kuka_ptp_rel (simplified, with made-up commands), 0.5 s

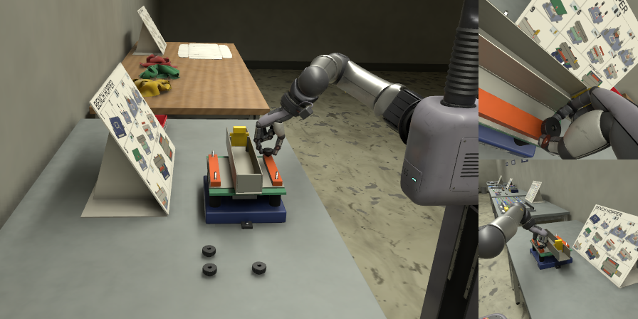R joints 121 69 76 137 -107 -91 88, 411 -173 111, -2 2 -100, 93 -36 -3, 11, tips 12 24 104, 13 56 105, 5 38 52, -9 37 47. Torso joints 636. Base. Camera 616 876 522, -12 -92 -38, -99 11 4

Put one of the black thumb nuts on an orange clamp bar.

PTP_REL {A1 15.14, A2 -23.68, A3 -21.88, A4 -17.74, A5 28.49, A6 -5.93, A7 48.17}
GRIP(0.0)
SET_thumb({thumb_x 0.2, thumb_y 4.3, thumb_z -1.9})
SET_index({index_x 1.1, index_y -3.5, index_z -2.2})
SET_torso({t1 -1.2})
